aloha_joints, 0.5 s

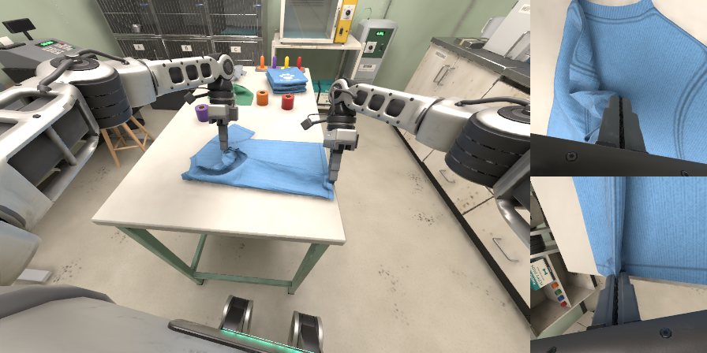R joints 86 8 -100 44 -67 111 -58, 466 -101 876, -58 -6 -81, 81 9 -58, 2. L joints 91 24 -102 48 110 -102 -57, 518 227 887, -40 -4 -92, 90 16 -40, 2. Torso joints 365. Base. Head 11 49. Camera 117 16 1236, 65 13 -75, 20 -98 0
[1.581, 0.424, -1.783, 0.832, 1.915, -1.783, -1.004, 0.02, 1.499, 0.133, -1.739, 0.771, -1.164, 1.930, -1.007, 0.02, 0.365, 0.000, 0.000, 0.000, 0.199, 0.849]

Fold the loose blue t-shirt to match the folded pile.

[1.554, 0.391, -1.783, 0.765, 1.908, -1.786, -1.044, 0.01, 1.484, 0.098, -1.748, 0.702, -1.169, 1.954, -1.047, 0.00, 0.365, 0.000, 0.000, 0.000, 0.200, 0.849]
